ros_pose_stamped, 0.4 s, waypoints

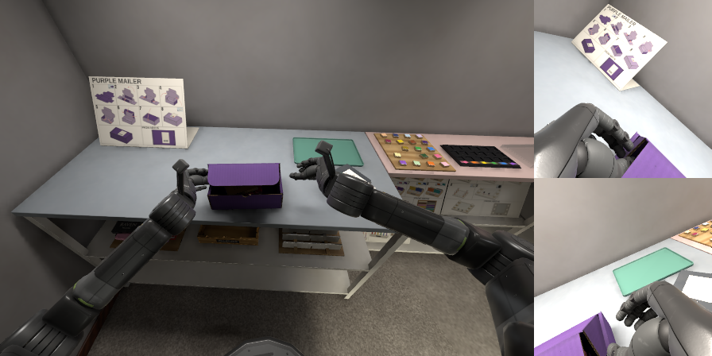R 541 -169 944, 57 58 -58, 70 -71 -2, 30, tips 15 24 124, 21 69 126, 4 70 125, -13 70 122, -27 72 109. L 599 102 907, 65 -62 -43, -67 -74 7, 4, tips 17 -35 125, 22 -55 126, 5 -55 126, -12 -47 120, -27 -49 110. Base. Head -8 40. Camera 113 -13 1347, 71 -11 -70, -14 -99 1
right_pose: {position: {x: 0.5413, y: -0.1690, z: 0.9439}, orientation: {x: -0.824, y: -0.336, z: -0.418, w: 0.181}}
right_gripper: {position: 0.0304}
right_thumb: {thumb_x: 0.0147, thumb_y: 0.0242, thumb_z: 0.1244}
right_index: {index_x: 0.0208, index_y: 0.0695, index_z: 0.1256}
right_middle: {middle_x: 0.0041, middle_y: 0.0697, middle_z: 0.1255}
right_ring: {ring_x: -0.0129, ring_y: 0.0700, ring_z: 0.1219}
right_little: {little_x: -0.0270, little_y: 0.0721, little_z: 0.1093}
left_pose: {position: {x: 0.5985, y: 0.1024, z: 0.9072}, orientation: {x: 0.797, y: -0.287, z: 0.486, w: 0.216}}
left_gripper: {position: 0.0045}
left_thumb: {thumb_x: 0.0167, thumb_y: -0.0354, thumb_z: 0.1246}
left_index: {index_x: 0.0218, index_y: -0.0552, index_z: 0.1255}
left_middle: {middle_x: 0.0052, middle_y: -0.0546, middle_z: 0.1265}
left_ring: {ring_x: -0.0124, ring_y: -0.0467, ring_z: 0.1203}
left_little: {little_x: -0.0273, little_y: -0.0493, little_z: 0.1096}
base: {forward: 0.0000, left: 0.0000, turn_left: 0.000}
head: {pan: -0.139, tilt: 0.697}

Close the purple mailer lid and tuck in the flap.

right_pose: {position: {x: 0.5481, y: -0.1349, z: 0.9916}, orientation: {x: -0.817, y: -0.515, z: -0.221, w: 0.137}}
right_gripper: {position: 0.0402}
right_thumb: {thumb_x: 0.0147, thumb_y: 0.0176, thumb_z: 0.1244}
right_index: {index_x: 0.0209, index_y: 0.0753, index_z: 0.1257}
right_middle: {middle_x: 0.0041, middle_y: 0.0760, middle_z: 0.1255}
right_ring: {ring_x: -0.0130, ring_y: 0.0759, ring_z: 0.1220}
right_little: {little_x: -0.0271, little_y: 0.0780, little_z: 0.1093}
left_pose: {position: {x: 0.5980, y: 0.1016, z: 0.9058}, orientation: {x: 0.797, y: -0.289, z: 0.484, w: 0.218}}
left_gripper: {position: 0.0002}
left_thumb: {thumb_x: 0.0157, thumb_y: -0.0545, thumb_z: 0.1176}
left_index: {index_x: 0.0202, index_y: -0.0477, index_z: 0.1228}
left_middle: {middle_x: 0.0051, middle_y: -0.0432, middle_z: 0.1207}
left_ring: {ring_x: -0.0123, ring_y: -0.0465, ring_z: 0.1202}
base: {forward: 0.0001, left: -0.0001, turn_left: 0.000}
